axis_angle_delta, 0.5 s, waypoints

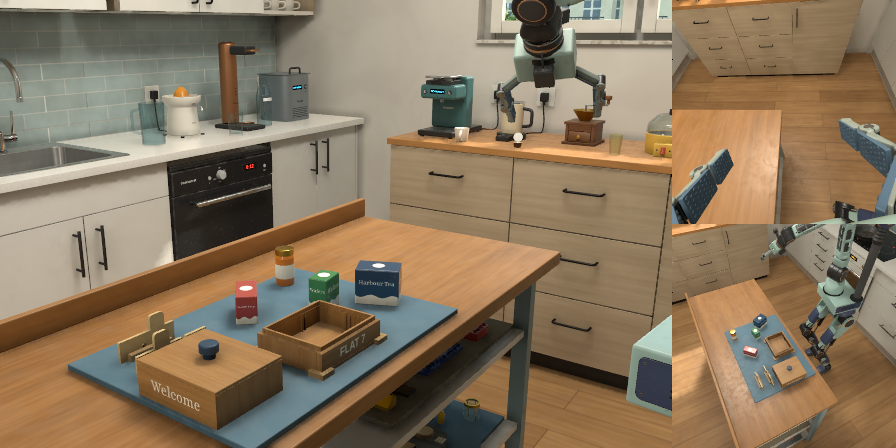R 425 -230 342, 18 -66 -73, -92 -37 10, 138. Base. Camera -183 973 497, 67 -69 -27, -72 -70 -1

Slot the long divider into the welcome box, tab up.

position: 2.3 5.9 -0.6; rotation: 0.64 0.24 0.73 7.7; gripper: 8.7
